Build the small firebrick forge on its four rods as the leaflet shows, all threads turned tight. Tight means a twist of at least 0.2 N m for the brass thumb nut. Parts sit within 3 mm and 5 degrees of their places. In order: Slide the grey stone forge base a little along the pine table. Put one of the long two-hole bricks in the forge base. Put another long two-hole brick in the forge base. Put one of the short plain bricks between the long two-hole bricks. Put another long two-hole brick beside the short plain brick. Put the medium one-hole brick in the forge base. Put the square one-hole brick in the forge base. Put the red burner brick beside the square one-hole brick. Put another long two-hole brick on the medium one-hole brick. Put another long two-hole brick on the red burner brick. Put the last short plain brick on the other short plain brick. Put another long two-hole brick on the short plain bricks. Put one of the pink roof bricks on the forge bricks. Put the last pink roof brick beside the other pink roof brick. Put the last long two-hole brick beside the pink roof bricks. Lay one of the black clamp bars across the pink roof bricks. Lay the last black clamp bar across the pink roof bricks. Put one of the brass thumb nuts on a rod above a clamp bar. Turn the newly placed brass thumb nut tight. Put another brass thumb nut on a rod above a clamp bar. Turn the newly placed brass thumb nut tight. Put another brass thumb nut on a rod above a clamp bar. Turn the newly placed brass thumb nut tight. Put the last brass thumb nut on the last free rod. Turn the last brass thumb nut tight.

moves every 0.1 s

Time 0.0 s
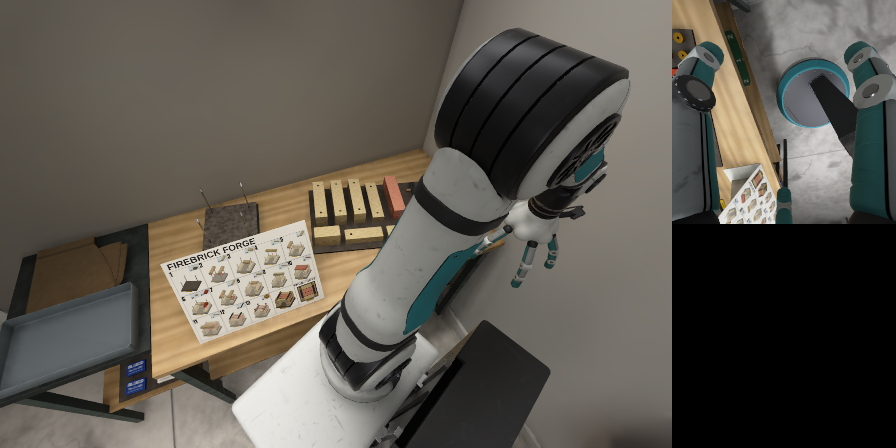C552 R602652350500600500429500430158t500410647i585472647m553573647r447573647l415472647e532532303

R499499500
B502502495
B508506483
B515512466
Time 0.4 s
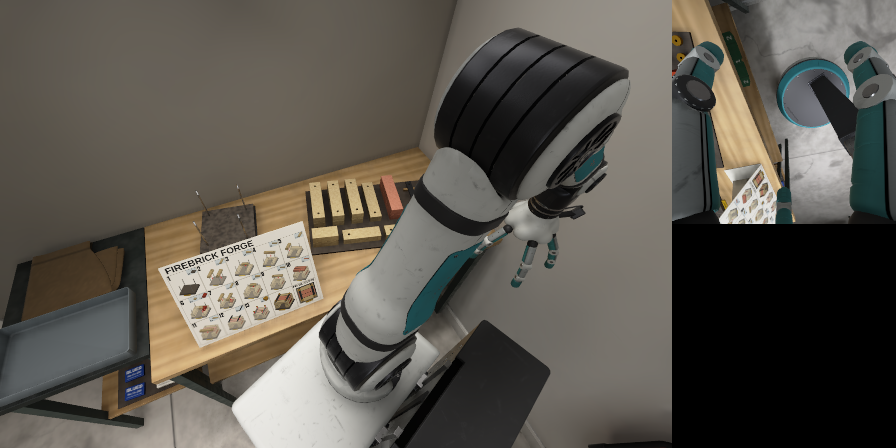C552 R602652350500600500429500430158t500410647i585472647m553573647r447573647l415472647e532532303

B522518451
B528522440
B531524433
B532524430
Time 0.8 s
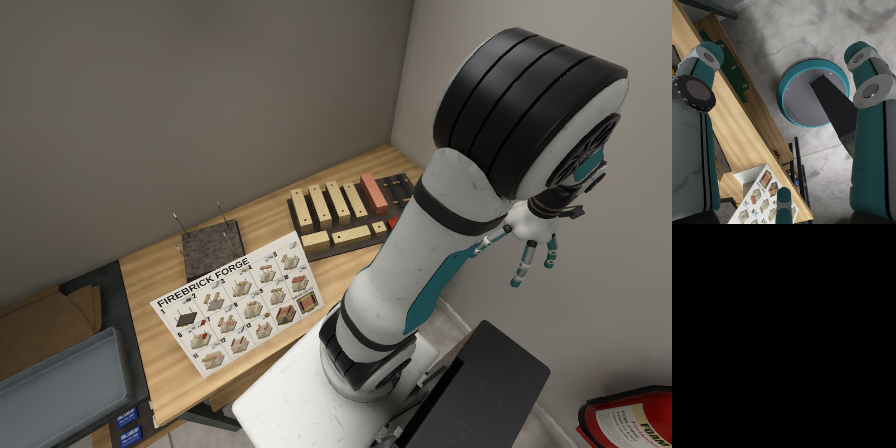C552 R602651351500600500429500430158t500410647i585472647m553573647r447573647l415472647e534532303

B530523433
B527521440
B522517451
B515512466
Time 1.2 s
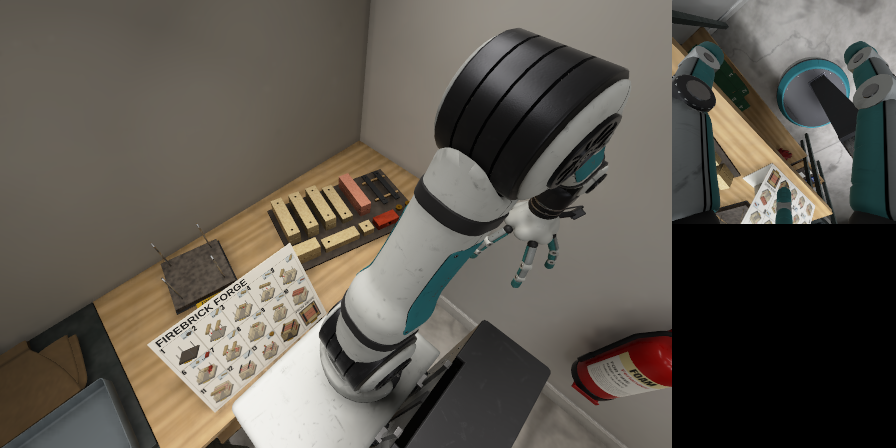C552 R602651350500600500429500430158t500410647i585472647m553573647r447573647l415472647e534532303

B507506483
hold
hold
hold
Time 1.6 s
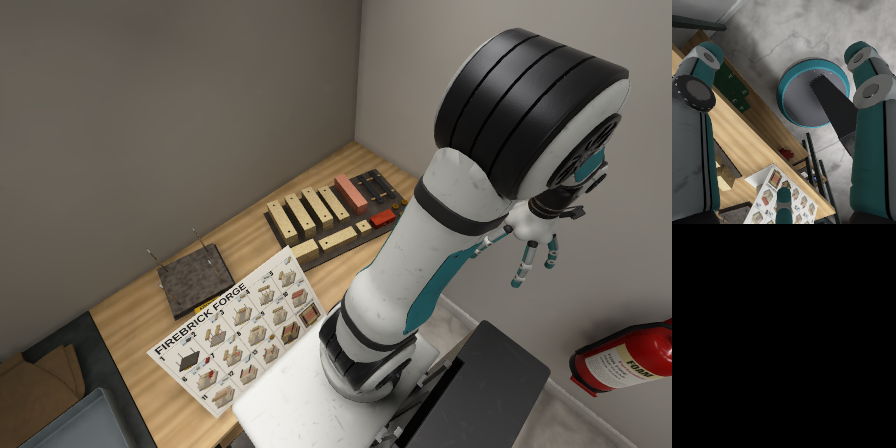C552 R602652350500600500429500430158t500410647i585472647m553573647r447573647l415472647e532532303

hold
hold
R498500500
R499505500e500505500
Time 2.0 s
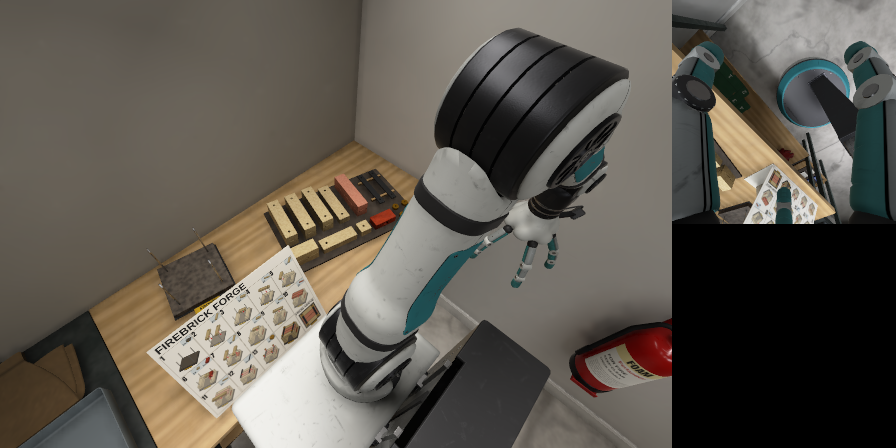C552 R602652350500600500429500430158t500410647i585472647m553573647r447573647l415472647e533532303

R499513500e500513500
R499520500e500520500
R499525500e502523501
R499526500e502523501
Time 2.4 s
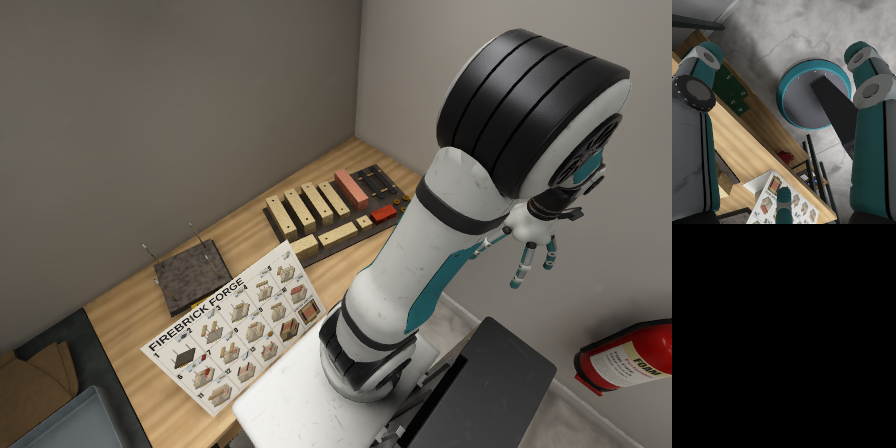C552 R602653350500600500429500430158t500410647i585472647m553573647r447573647l415472647e533532303

R499523500e501522501
R499519500e500521500
R499518500e499520499
R499519500e500521500
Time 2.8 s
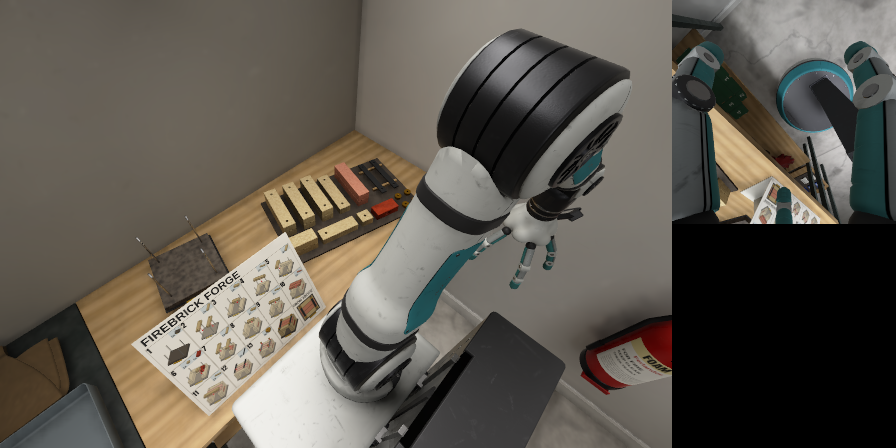C552 R602653350500600500429500430158t500410647i585472647m553573647r447573647l415472647e533532303

R499520500e500521500
R499516500e498520499
R499508500e497514498
hold
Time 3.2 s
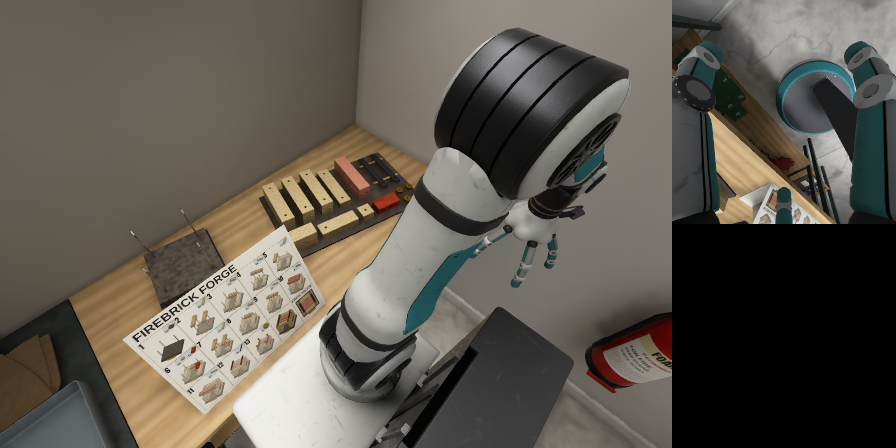C552 R602651350500600500429500430158t500410647i585472647m553573647r447573647l415472647e532531303

hold
hold
hold
hold
Ri502499499l498499499
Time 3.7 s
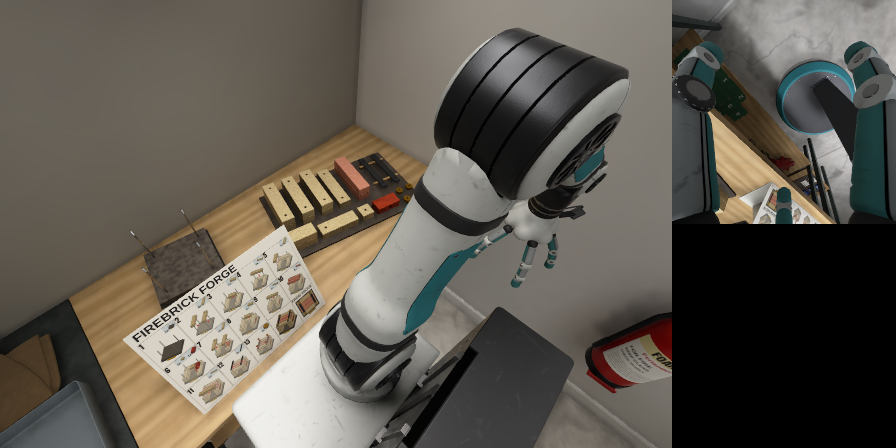C552 R602652350500600500429500430158t500410647i585472647m553573647r447573647l415472647e532532303

R499500500i510497495l490497495
Ri519494489l481494489
Ri518494489l482494489
Ri516495489l484495489
